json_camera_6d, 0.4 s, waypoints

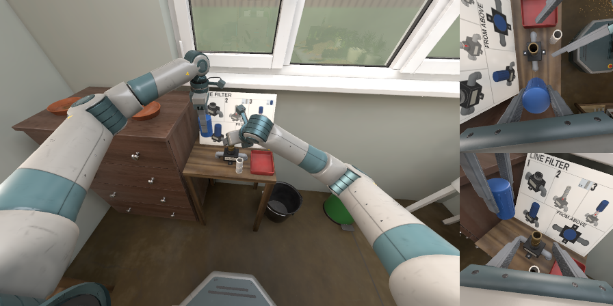R 23 -57 699, -23 5 97, 95 -23 23, 86. L -113 -126 711, 1 71 71, -1 71 -71, 56. Camera 619, 0 -71 -71
{"right": {"position": [0.023, -0.057, 0.699], "rotation": [-0.236, -0.972, -0.008, 0.945, -0.231, 0.230], "gripper": 0.086}, "left": {"position": [-0.113, -0.126, 0.711], "rotation": [1.000, 0.005, -0.013, -0.013, 0.707, -0.707], "gripper": 0.056}}

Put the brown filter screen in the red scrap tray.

{"right": {"position": [0.016, -0.055, 0.735], "rotation": [-0.235, -0.972, -0.008, 0.945, -0.231, 0.230], "gripper": 0.074}, "left": {"position": [-0.113, -0.127, 0.711], "rotation": [1.000, 0.006, -0.012, -0.013, 0.707, -0.707], "gripper": 0.046}}
